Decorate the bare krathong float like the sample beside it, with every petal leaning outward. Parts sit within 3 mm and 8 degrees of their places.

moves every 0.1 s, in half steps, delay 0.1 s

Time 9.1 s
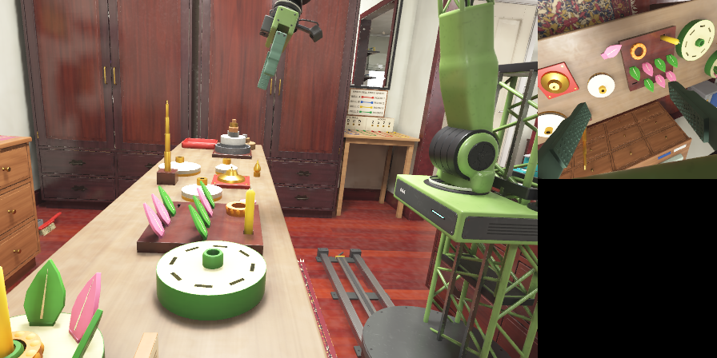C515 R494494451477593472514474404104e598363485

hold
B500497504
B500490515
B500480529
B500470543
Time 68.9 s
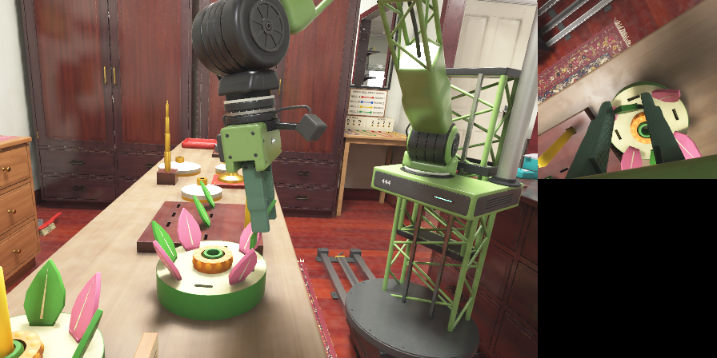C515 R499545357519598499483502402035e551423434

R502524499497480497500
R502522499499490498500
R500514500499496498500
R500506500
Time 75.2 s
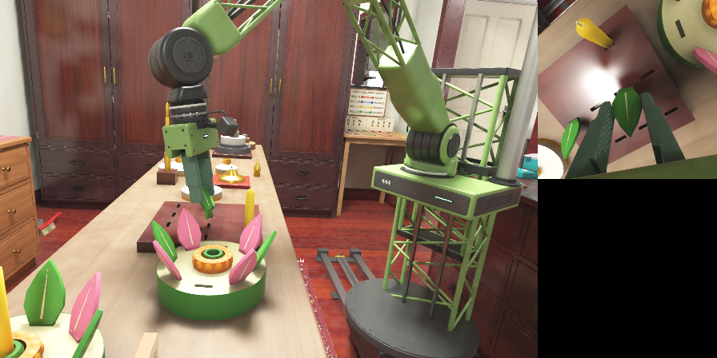C515 R471550396517598498471503404035e533420456

R511490477501536504500
R512490474499536504500
R515490471499536504500
R514488469499536504500
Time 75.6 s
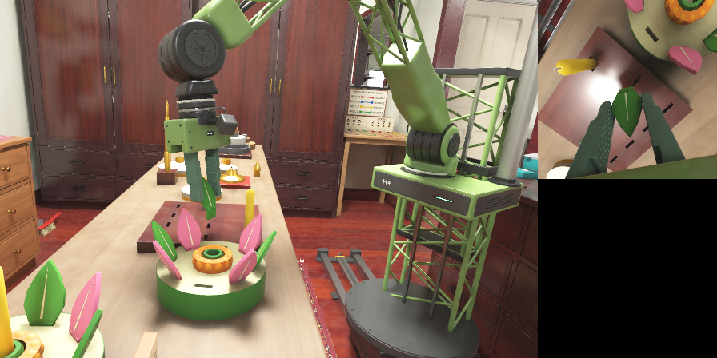C515 R473548391513599494445502416035e537418454

R513492470499536503500
R514494469499536503500
R514494469499536503500
R514494469499536503500
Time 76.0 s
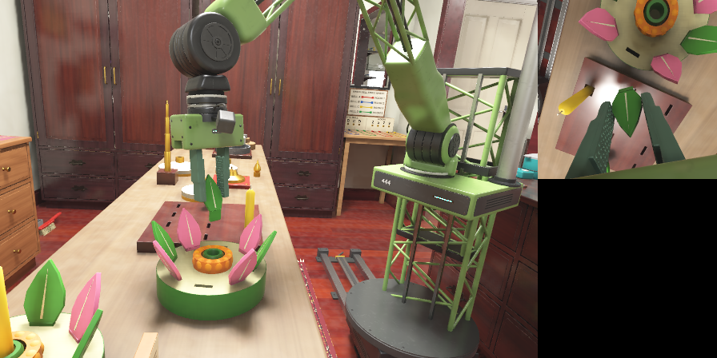C515 R477546384508599491424500434035e541415452

R512496474498536501500
R512498474498536501500
R513498476497536499500
R511500477496536499500
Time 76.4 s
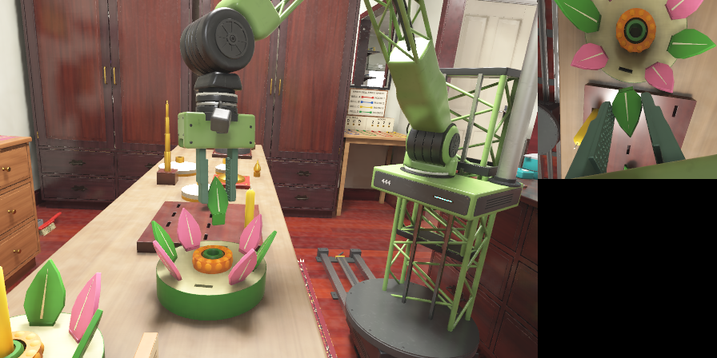C515 R479545378504599488409499458035e544414450

R508502482496536499500
R507502485497536499500
R506504487497536499500
R503508490497534499500
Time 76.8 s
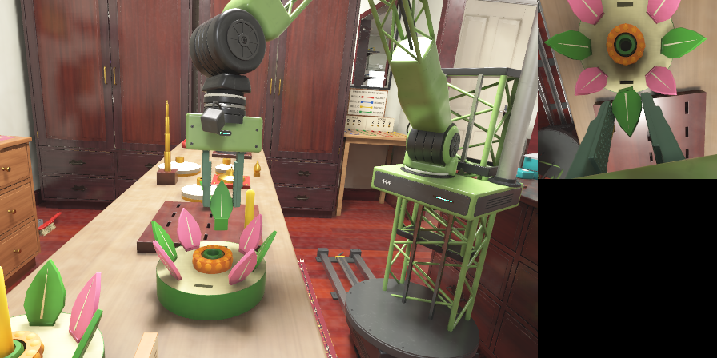C515 R481546374501599484401499484035e546414449

R502514493497528499500
R501520497497520499500
R502520499499510498500
R500514500
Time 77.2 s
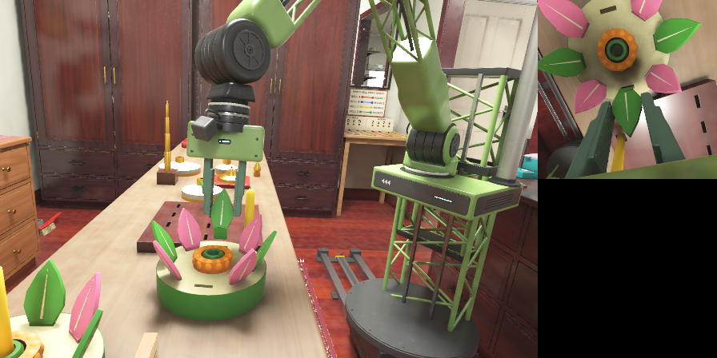C515 R482549373499598483400500503035e547414448

R499508498
hold
hold
R501506502501502502500
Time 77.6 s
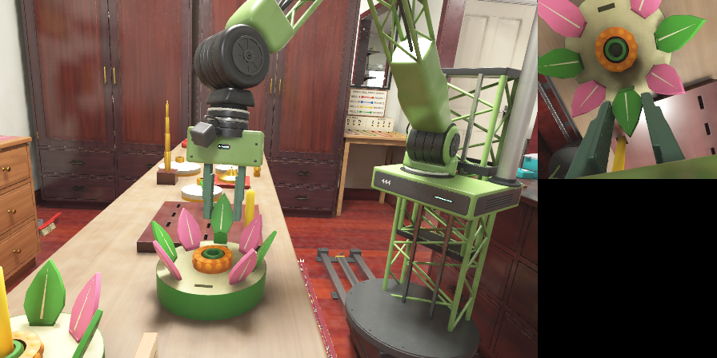C515 R482551373500599483400500503035e546415447

R501510502503502503500
R500514500
R498514501
R499510503
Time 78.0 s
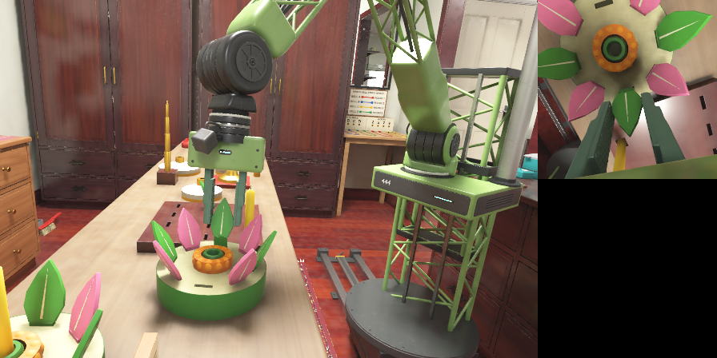C515 R482553373498599484400499504035e546416446

hold
hold
hold
R500510500
R500518500500500500507
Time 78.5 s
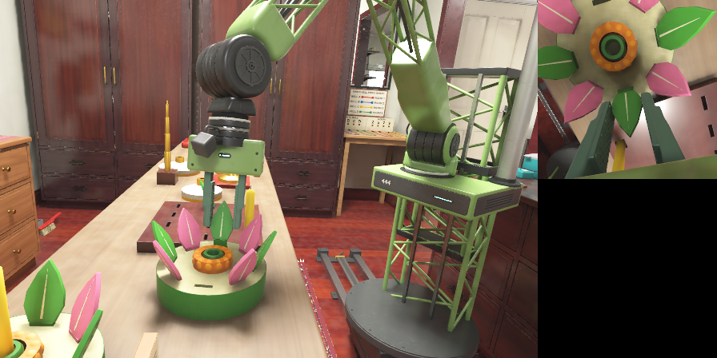C515 R482554373498599484400499504035e545417446

R499514498
hold
R500500500
hold
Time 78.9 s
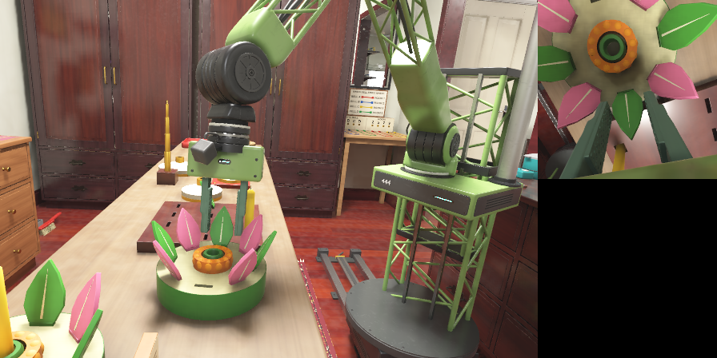C515 R482556373498599484400499504041e545418445

hold
R501484504500502500500
R500466506500506500500
R498454511501516504500
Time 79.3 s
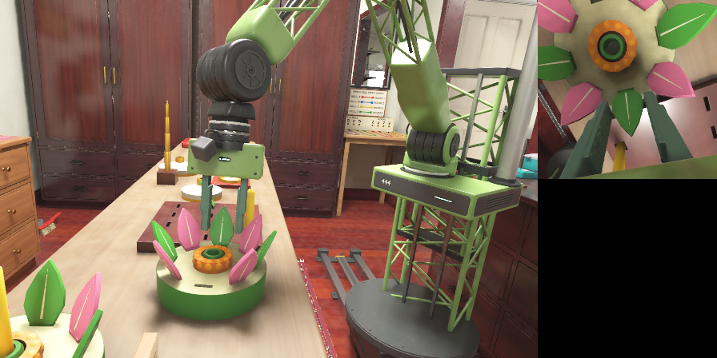C515 R482554374498599484400499506042e545417446

R495460517502524506500
R494468525500530506500
R489474534500536506500
R487482541500538506500
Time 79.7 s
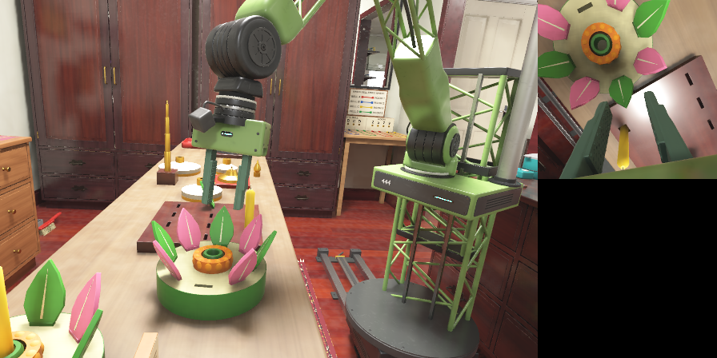C515 R480546378491599486403495525042e549411450

R489486546500536506500
R489488551500536506500
R486494556499538504500
R486496560499538504500
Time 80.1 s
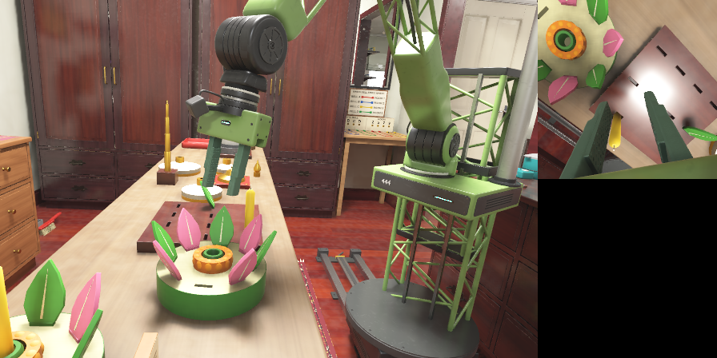C515 R478543389483598489414491551042e552405455

R485498563498536505500
R486502562497536503500
R485504563497538503500
R485506563497538503500
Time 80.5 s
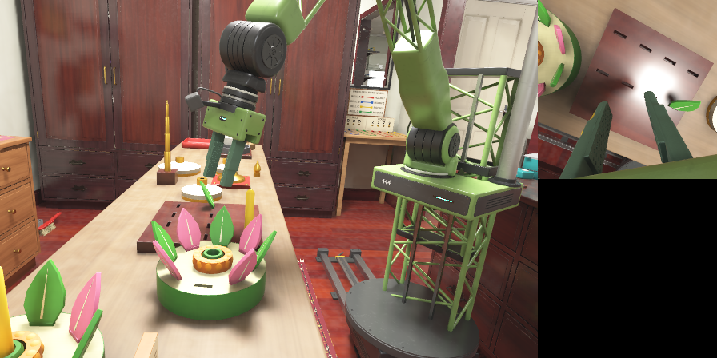C515 R474543402477597492432490573042e552402461

R486508560497536503500
R485512559495536504500
R486514554495536504500
R488516549493536505500
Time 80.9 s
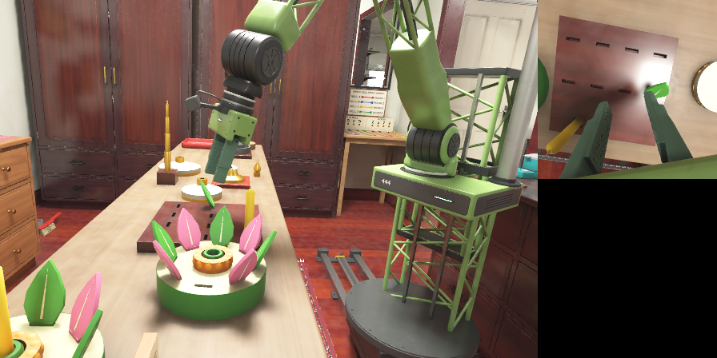C515 R471545415473596496456492589042e550400467

R489518545493536505500
R487520535491536503500
R489524523491534503500
R490530514492526503500
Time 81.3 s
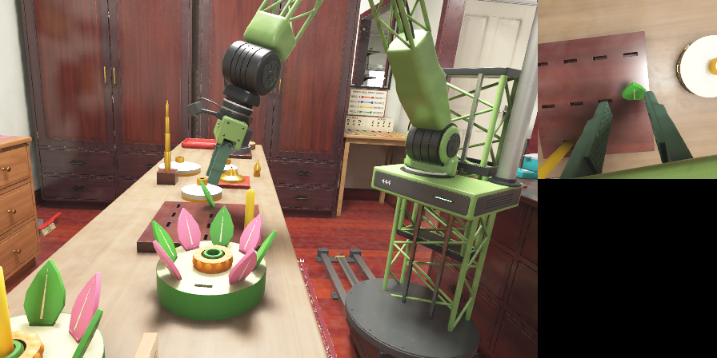C515 R468549424470595497482497598042e547400470

R490532508494516502500
R491526503498508501500
R494516500
R497508499
